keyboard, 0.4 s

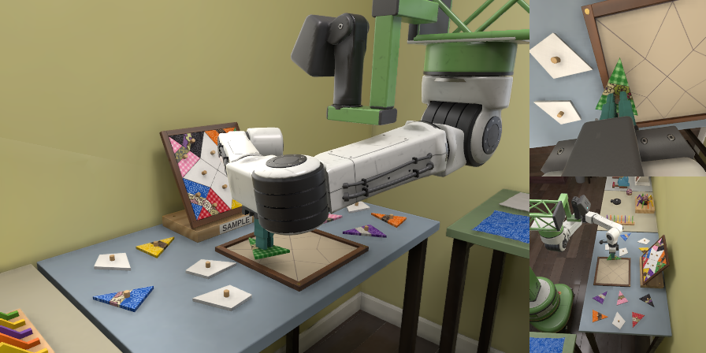R 1 387 867, 0 100 0, 69 0 72, 10. Base. Camera 1290, 0 26 97, 100 0 0

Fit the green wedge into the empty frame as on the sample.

> d44 w87 e4 x10
